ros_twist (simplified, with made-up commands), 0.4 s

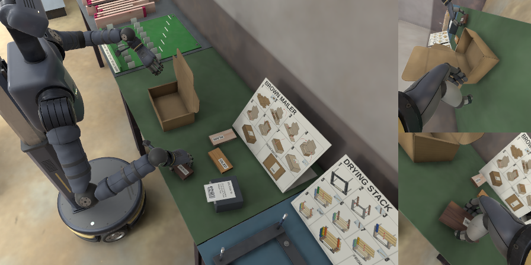R 439 -354 828, 0 0 -100, 93 36 0, 54, tips 16 12 124, 21 81 126, 4 81 125, -13 81 122, -28 78 109. L 516 190 929, 50 -1 -87, -5 100 -3, 37, tips 15 -21 124, 21 -72 125, 4 -73 125, -13 -73 122, -27 -75 109. Base. Camera 261 -1010 1933, 24 57 -79, 92 -39 0

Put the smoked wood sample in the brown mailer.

right_twist: {linear: {x: 0.001, y: 0.000, z: 0.083}, angular: {x: 0.00, y: 0.00, z: 0.00}}
right_gripper: {position: 0.039}
right_thumb: {thumb_x: 0.000, thumb_y: 0.000, thumb_z: 0.000}
right_index: {index_x: 0.000, index_y: -0.003, index_z: -0.001}
right_middle: {middle_x: 0.000, middle_y: -0.003, middle_z: -0.001}
right_ring: {ring_x: 0.001, ring_y: -0.003, ring_z: -0.001}
right_little: {little_x: 0.001, little_y: -0.004, little_z: 0.000}
left_twist: {linear: {x: 0.000, y: 0.000, z: 0.000}, angular: {x: 0.00, y: 0.00, z: 0.00}}
left_gripper: {position: 0.037}
left_thumb: {thumb_x: 0.000, thumb_y: 0.000, thumb_z: 0.000}
left_index: {index_x: 0.000, index_y: 0.000, index_z: 0.000}
left_middle: {middle_x: 0.000, middle_y: 0.000, middle_z: 0.000}
left_ring: {ring_x: 0.000, ring_y: 0.000, ring_z: 0.000}
left_little: {little_x: 0.000, little_y: 0.000, little_z: 0.000}
cmd_vel: {linear: {x: 0.000, y: 0.000}, angular: {z: 0.000}}
